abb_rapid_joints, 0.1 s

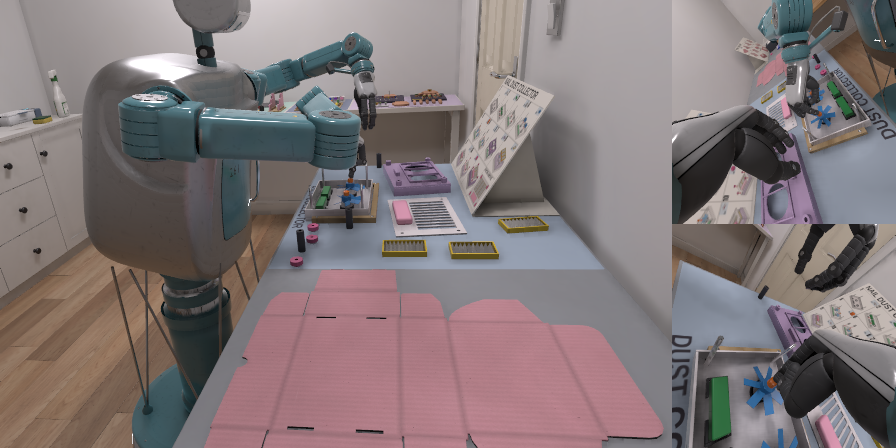R joints 96 -9 -89 103 46 -79 68, 396 193 66, 1 3 -100, 71 71 3, 0, tips 21 44 80, 17 49 124, 7 43 75. L joints 88 86 -56 114 120 -77 -42, 431 334 168, 1 0 -100, -34 94 0, 22, tips 15 -28 125, 24 -66 126, 7 -66 125. Torso joints 169. Base. Camera 513 -970 418, -13 91 -39, 99 11 -6
T_ROB_R: MoveAbsJ [96.0,-8.8,-88.6,102.6,46.4,-78.7,68.3], vmax, fine, tool0;
T_ROB_R: g_MoveTo 0.0;
T_ROB_R: Set_thumb [20.9,44.2,80.4];
T_ROB_R: Set_index [17.1,48.5,124.3];
T_ROB_R: Set_middle [6.6,43.4,74.7];
T_ROB_L: MoveAbsJ [87.6,86.3,-56.4,114.2,120.1,-76.9,-41.6], vmax, fine, tool0;
T_ROB_L: g_MoveTo 22.5;
T_ROB_L: Set_thumb [14.7,-28.1,124.6];
T_ROB_L: Set_index [23.7,-65.6,125.6];
T_ROB_L: Set_middle [6.7,-65.5,125.3];
Set_torso [168.7];
Set_base [0.0,0.0,0.0];

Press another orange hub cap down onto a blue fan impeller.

T_ROB_R: MoveAbsJ [95.8,-8.8,-89.0,102.4,46.3,-78.6,68.3], vmax, fine, tool0;
T_ROB_R: Set_thumb [21.2,44.5,80.3];
T_ROB_R: Set_index [15.7,53.1,125.6];
T_ROB_R: Set_middle [6.5,43.5,74.9];
T_ROB_L: MoveAbsJ [87.6,86.3,-56.4,114.1,120.0,-76.8,-41.7], vmax, fine, tool0;
T_ROB_L: g_MoveTo 22.9;
T_ROB_L: Set_thumb [14.7,-28.2,124.6];
T_ROB_L: Set_index [23.6,-65.6,125.6];
T_ROB_L: Set_middle [6.7,-65.6,125.3];
Set_base [0.0,-0.1,0.0];
